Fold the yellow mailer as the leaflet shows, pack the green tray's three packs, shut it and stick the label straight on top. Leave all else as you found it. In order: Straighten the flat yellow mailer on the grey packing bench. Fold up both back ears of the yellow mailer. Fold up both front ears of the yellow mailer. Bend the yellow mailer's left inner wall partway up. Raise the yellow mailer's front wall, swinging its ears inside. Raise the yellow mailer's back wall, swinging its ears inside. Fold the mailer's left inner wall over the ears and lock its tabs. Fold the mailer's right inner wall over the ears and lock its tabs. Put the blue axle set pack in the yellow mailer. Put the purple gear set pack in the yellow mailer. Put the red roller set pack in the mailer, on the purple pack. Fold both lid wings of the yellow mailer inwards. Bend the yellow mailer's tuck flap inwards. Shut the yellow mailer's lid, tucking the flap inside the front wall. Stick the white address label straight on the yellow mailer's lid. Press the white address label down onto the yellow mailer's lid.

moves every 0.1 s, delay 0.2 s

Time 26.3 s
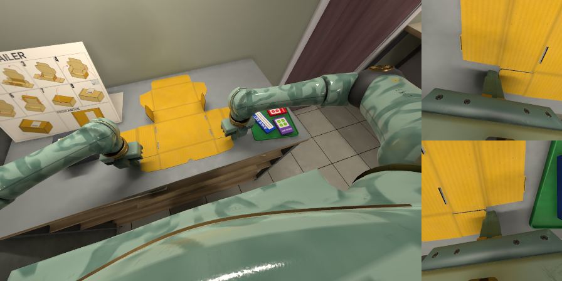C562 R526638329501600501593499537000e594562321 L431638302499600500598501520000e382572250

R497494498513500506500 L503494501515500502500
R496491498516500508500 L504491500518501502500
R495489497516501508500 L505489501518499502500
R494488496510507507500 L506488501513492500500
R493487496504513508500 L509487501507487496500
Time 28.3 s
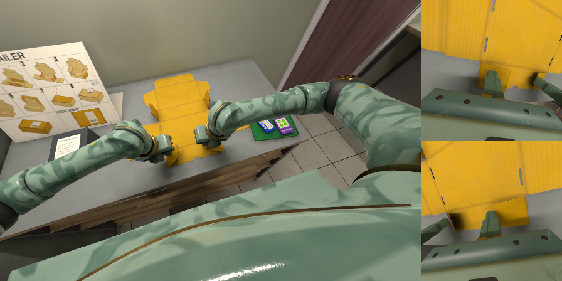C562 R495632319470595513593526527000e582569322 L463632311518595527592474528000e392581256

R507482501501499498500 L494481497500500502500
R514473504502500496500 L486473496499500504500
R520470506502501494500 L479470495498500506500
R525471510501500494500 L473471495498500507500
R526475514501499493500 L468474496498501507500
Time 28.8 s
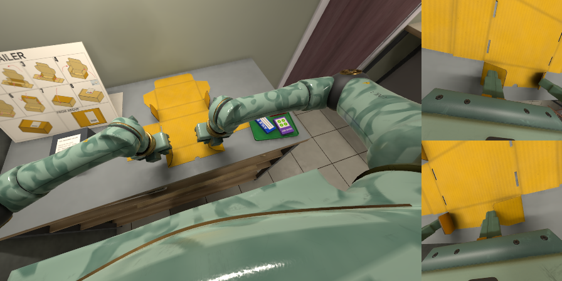C562 R498626320474595515594521528000e583567324 L459626310514595526593478528000e391579257

R509484518501493493500 L463484501496501505500
R489495520499486494500 L460495506495502503500
R480500520498483494500 L458501509494502502500
R479502518498483494500 L459503510494502502500
R480504514499483495500 L460504509495502502500
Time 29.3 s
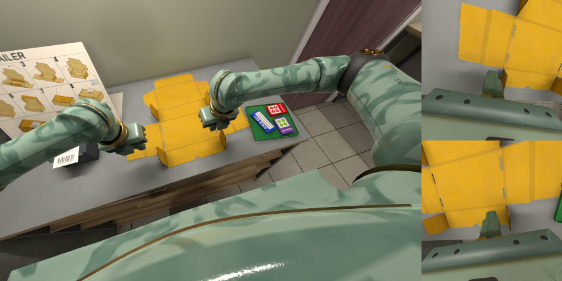C562 R502618329483598512591510541000e584557327 L440617310506598520596489527000e382568255

R479508511499483495500 L460506508495502502500
R477513510499483495500 L461510508495502502500
R476518509499482495500 L462514508495502502500
R477521507499483495500 L464518508495502502500
R480523506499483495500 L468522507495502502500
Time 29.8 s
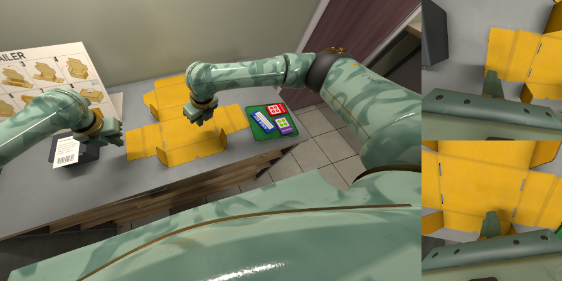C562 R490623336491599505573504568000e568558330 L418621315503600509597494524000e378564250

R485525504499483494500 L476528506495502502500
R490525502499484495500 L485531504496502502500
R495523501499490497500 L494525502
R499518500500496499500 L499517500500501501500
R500511499 L500508500
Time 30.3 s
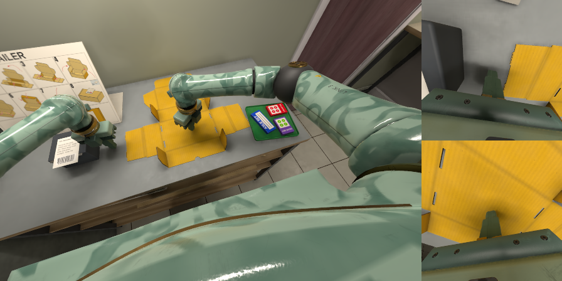C562 R481636339500600500549500587000e552565328 L405636318501600500598499521000e380568251

L501503500
R501507499500500500500
hold
R503505500 L502502500
R511500505500499500500 L512495502500498500500
R519495509500497500500 L522490503500497500500
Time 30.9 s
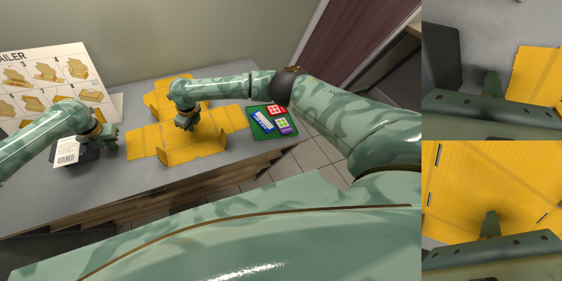C562 R481638340500600500548500588000e550567327 L404638319500600501598500520000e381570252

R516501508 L518497503
R506508502 L507508500
R500509499 L500509499
L499504500
hold
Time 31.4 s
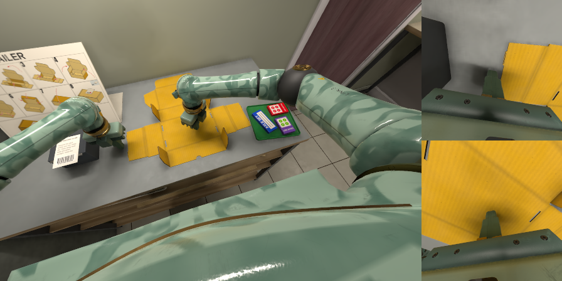C562 R486638342500600500545500589000e555567328 L411638320500600500597500523000e383571254

hold
L507502503
L514501506
L513501506
L507500503501499500500
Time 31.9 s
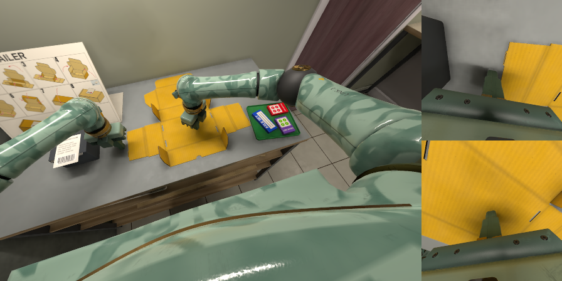C562 R486638343500600501545499589000e555567328 L412638320499600500597501523000e384571255

L504497502507500501500
L504494502514500502500
L504491502518500503500
L505489502518499503500
L507488501512493500500
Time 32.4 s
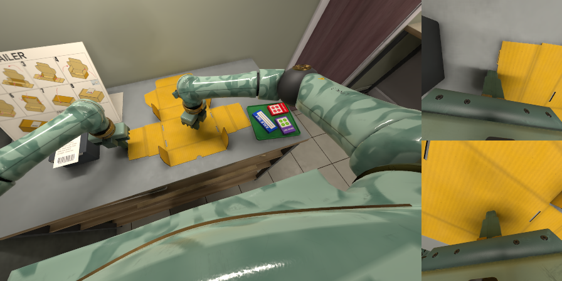C562 R487638342500600500545500589000e555566328 L414637321496599510597501524000e383571253

L508487501507488496500
L510487503505491490500
L512486504505498484500
L514490506506503481500
L514496508507504482500
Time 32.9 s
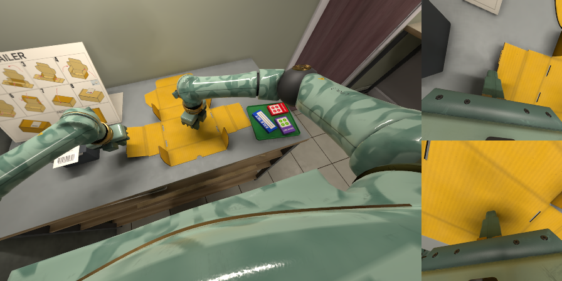C562 R487638343500600501545499589000e555566328 L416631322495595530593493536000e379571246

L515498509506503485500
L516497511504502489500
L520486513503507496500
L527476514503514502500
L531474515502517505500
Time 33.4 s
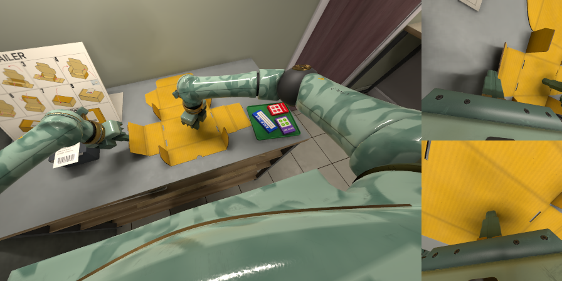C562 R487638343500600501545499589000e555566328 L423627325522590538589465529000e377571241

L531478514501518505500
L528484514501519505500
L524491512501518504500
L526496511501518504500
L528497509501519504500
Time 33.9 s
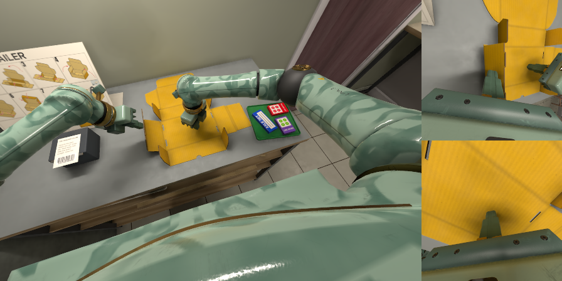C562 R486638343500600501545499589000e555567328 L438616332527590533596471500000e382570254

L521485503502519504500
L510471496502518503500
L507462494501518503500
L512462496501518503500
L522475499502516503500
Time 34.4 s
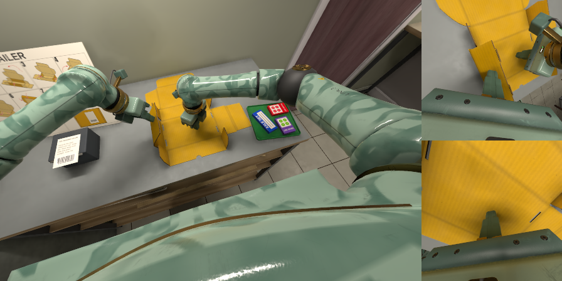C562 R486638343500600501545499589000e555566328 L449608334531592526592479467000e387566264

R502505498499499500500 L528491500502514502520
R508490498499493501500 L530503502501512502500
R515472498500486502540 L529510503502512503500
R521459497501483503540 L528515504503512503500
R525460492500482502540 L526519504502512502500
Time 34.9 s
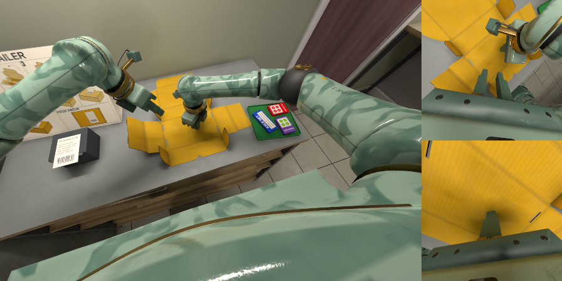C562 R488637342500600500542500591000e557566328 L461598333532593519580484442020e393561272

R529463489500482502540 L524522506502512502500
R532467486500483502540 L523523508502512502500
R535477481500483502526 L522523508502512502500
R535488477499483501500 L521524507503512503500
R531500476499484501500 L518525506503512503500
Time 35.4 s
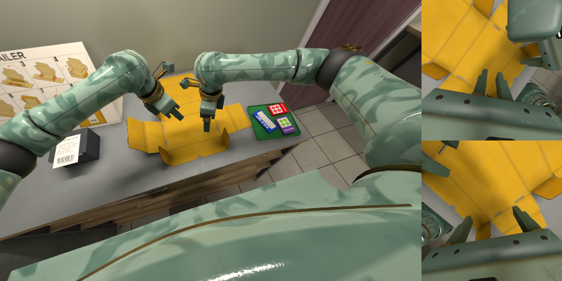C562 R502617338495600500511500599089e576556329 L474609337532593515565490424020e405567279

R524508479500484502500 L515525506502512502500
R514518486500485502500 L513527506502512502500
R505526494500487501500 L512529505503512502500
R500529498500490501500 L510530504503512502500
R499526499500492501500 L507529504503511502500
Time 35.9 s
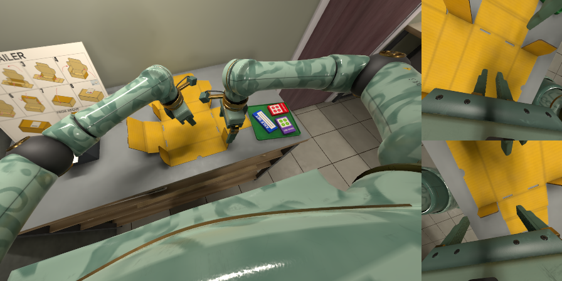C562 R516618327491600498480500598104e592557323 L484623341531595511545496411020e417573283

R500516499 L504518502502507502500
R500506500500499500500 L502506500
hold
hold
R500499499 L501504500
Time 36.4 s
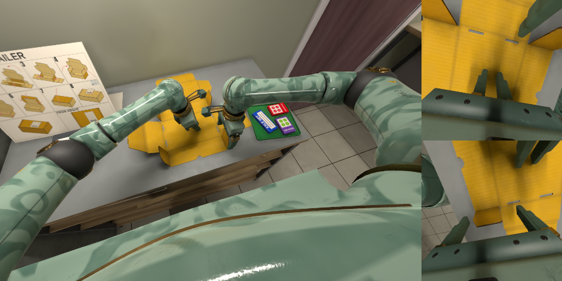C562 R516628327490599497468500595104e592564321 L487634342529595510531500405020e424578282

R500499500 L501509500
R499500506 L502511500
R497499512 L502509501500500499500
R496492515 L501509500
R495485517
